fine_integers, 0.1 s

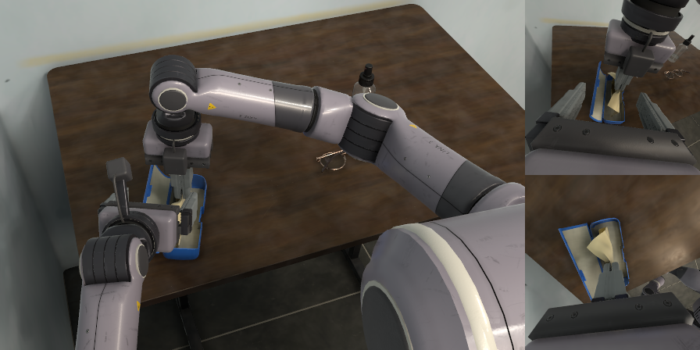R 547 -290 87, 1 1 -100, -93 -38 -1, 2. L 543 -217 134, 30 -82 -50, -94 -35 1, 92. Camera 185 225 790, 27 -62 -73, -90 -43 3
54738,-29044,8713,-25978,17469,-30,184,54288,-21730,13353,19002,-13083,10907,9191

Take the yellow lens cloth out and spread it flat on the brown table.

54438,-29185,12298,-25985,17486,-3,336,54046,-21207,18447,18995,-13077,10901,9191
